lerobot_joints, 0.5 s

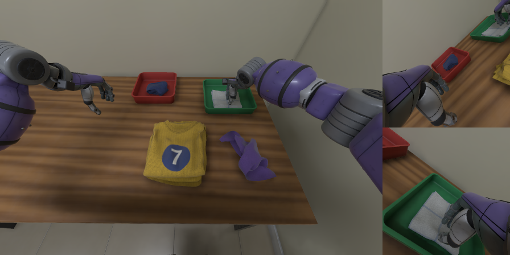R joints 99 28 -84 57 56 -50 40, 698 -180 45, -4 0 -100, 100 0 -4, 18, tips 16 30 124, 21 64 125, 4 63 125, -12 64 122. L joints 59 51 -16 108 55 -82 11, 539 293 164, 0 1 -100, -97 26 0, 50, tips 15 -15 124, 21 -79 125, 4 -79 126, -13 -79 122. Torso joints 413. Base. Head 0 52. Camera 168 0 507, 62 0 -78, 0 -100 0
{"right_j1.pos": 99.1, "right_j2.pos": 27.7, "right_j3.pos": -84.2, "right_j4.pos": 57.5, "right_j5.pos": 56.0, "right_j6.pos": -50.2, "right_j7.pos": 39.7, "right_grip.pos": 19, "right_thumb_x.pos": 15.7, "right_thumb_y.pos": 30.2, "right_thumb_z.pos": 124.3, "right_index_x.pos": 21.0, "right_index_y.pos": 63.7, "right_index_z.pos": 125.1, "right_middle_x.pos": 4.0, "right_middle_y.pos": 63.2, "right_middle_z.pos": 125.1, "right_ring_x.pos": -12.4, "right_ring_y.pos": 63.6, "right_ring_z.pos": 121.7, "left_j1.pos": 59.1, "left_j2.pos": 51.3, "left_j3.pos": -16.4, "left_j4.pos": 107.9, "left_j5.pos": 54.6, "left_j6.pos": -81.6, "left_j7.pos": 11.1, "left_grip.pos": 52, "left_thumb_x.pos": 14.8, "left_thumb_y.pos": -14.6, "left_thumb_z.pos": 124.4, "left_index_x.pos": 21.2, "left_index_y.pos": -79.2, "left_index_z.pos": 125.4, "left_middle_x.pos": 4.2, "left_middle_y.pos": -79.4, "left_middle_z.pos": 125.5, "left_ring_x.pos": -12.7, "left_ring_y.pos": -79.4, "left_ring_z.pos": 121.7, "t1.pos": 413.1, "forward.pos": 0.0, "left.pos": 0.0, "turn_left.pos": 0.0, "pan.pos": 0.0, "tilt.pos": 51.7}

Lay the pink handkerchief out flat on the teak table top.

{"right_j1.pos": 102.3, "right_j2.pos": 30.3, "right_j3.pos": -86.1, "right_j4.pos": 62.8, "right_j5.pos": 58.6, "right_j6.pos": -53.9, "right_j7.pos": 41.3, "right_grip.pos": 31, "right_thumb_x.pos": 14.7, "right_thumb_y.pos": 24.2, "right_thumb_z.pos": 124.3, "right_index_x.pos": 21.0, "right_index_y.pos": 69.7, "right_index_z.pos": 125.1, "right_middle_x.pos": 4.0, "right_middle_y.pos": 69.2, "right_middle_z.pos": 125.1, "right_ring_x.pos": -12.4, "right_ring_y.pos": 69.6, "right_ring_z.pos": 121.7, "left_j1.pos": 59.3, "left_j2.pos": 51.3, "left_j3.pos": -16.3, "left_j4.pos": 108.0, "left_j5.pos": 54.7, "left_j6.pos": -81.7, "left_j7.pos": 11.2, "left_grip.pos": 52, "left_thumb_x.pos": 14.9, "left_thumb_y.pos": -14.3, "left_thumb_z.pos": 124.4, "left_index_x.pos": 21.2, "left_index_y.pos": -79.5, "left_index_z.pos": 125.4, "left_middle_x.pos": 4.3, "left_middle_y.pos": -79.8, "left_middle_z.pos": 125.5, "left_ring_x.pos": -12.6, "left_ring_y.pos": -80.0, "left_ring_z.pos": 121.7, "t1.pos": 412.1, "forward.pos": 0.0, "left.pos": 0.2, "turn_left.pos": 0.0, "pan.pos": -0.1, "tilt.pos": 51.7}
